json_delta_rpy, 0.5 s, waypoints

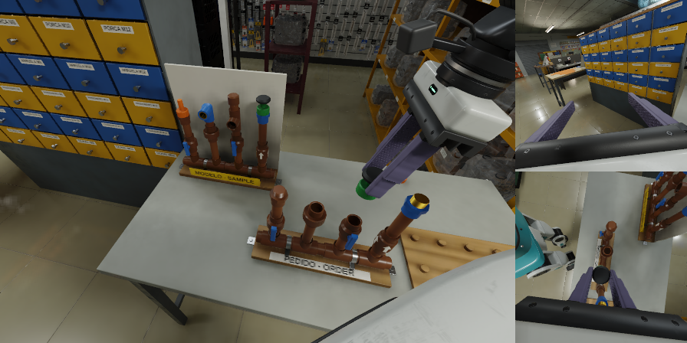R 295 -310 340, 13 18 -98, 80 -60 0, 38. L 416 485 243, 96 20 -21, 20 -98 0, 128. Base. Head -24 45. Camera 144 -33 607, 65 -29 -71, -41 -91 0

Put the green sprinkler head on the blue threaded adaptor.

{"right": {"position": {"x": -48.0, "y": -94.2, "z": 14.1}, "rotation": {"roll": -0.3, "pitch": 0.5, "yaw": 0.0}, "grip": 0.00}, "left": {"position": {"x": 0.0, "y": 0.1, "z": 0.0}, "rotation": {"roll": 0.0, "pitch": 0.0, "yaw": 0.1}}, "head": {"pan": 0.1, "tilt": -0.1}}
